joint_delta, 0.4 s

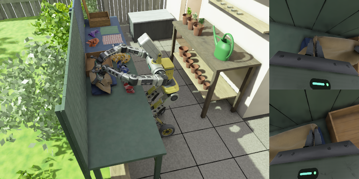R joints 106 22 -95 63 -107 74 -133, 675 -161 942, 60 -11 -79, -8 -99 8, 5. L joints 106 11 -95 57 82 -65 47, 673 39 943, 60 -14 -78, -8 -99 11, 8. Torso joints 236. Base. Camera 575 1535 2112, -14 -73 -66, -98 22 -3

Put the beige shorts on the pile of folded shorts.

R472477493450498479476499 L469470501434502509465497
